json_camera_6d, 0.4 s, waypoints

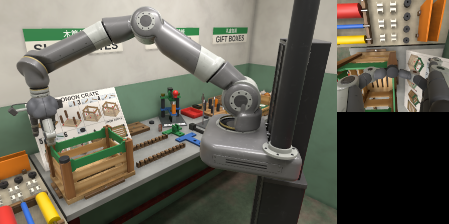R -444 108 877, -1 94 34, -59 -28 76, 28, tips 0 -27 157, 30 104 172, 0 24 160, -30 105 172. Base. Camera 570, 0 -94 -34
{"arm": {"position": [-0.444, 0.108, 0.877], "rotation": [-0.810, 0.197, -0.552, -0.586, -0.283, 0.760], "gripper": 0.028, "thumb": [0.000, -0.027, 0.157], "index": [0.030, 0.104, 0.172], "middle": [0.000, 0.024, 0.160], "ring": [-0.030, 0.105, 0.172]}, "base": [0.000, 0.000, 0.000]}

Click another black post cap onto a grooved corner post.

{"arm": {"position": [-0.445, 0.111, 0.878], "rotation": [-0.811, 0.196, -0.552, -0.586, -0.283, 0.760], "gripper": 0.013, "thumb": [0.000, -0.025, 0.156], "index": [0.030, 0.110, 0.168], "middle": [0.000, 0.020, 0.158], "ring": [-0.030, 0.112, 0.167]}, "base": [0.000, 0.000, 0.000]}
